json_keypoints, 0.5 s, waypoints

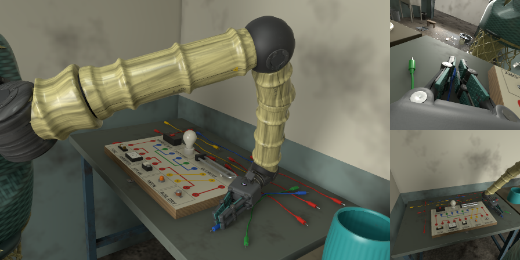R 447 -505 30, -93 17 -33, 18 98 0, 11. Base. Camera -309 -840 566, 82 47 -33, 51 -86 5
{"arm": {"points": [558.3, -524.9, 69.7, 444.1, -519.7, 30.1, 449.5, -489.6, 30.1]}, "base": [0.0, 0.0, 0.000]}

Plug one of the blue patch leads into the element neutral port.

{"arm": {"points": [548.3, -532.0, 174.5, 441.2, -521.3, 120.1, 446.6, -496.5, 120.1]}}
